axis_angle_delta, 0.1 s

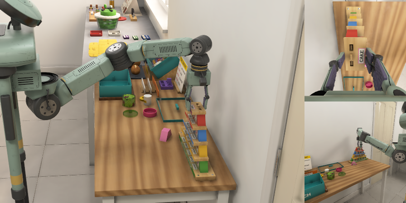R 816 -155 236, 0 0 -100, -99 14 0, 55. Base. Camera 218 -1609 926, 25 88 -40, 96 -26 3

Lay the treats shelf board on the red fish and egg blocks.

position: 0.0 0.0 -0.1; rotation: -0.14 0.99 -0.10 0.1; gripper: 6.7
base: 0.0 0.0 0.0
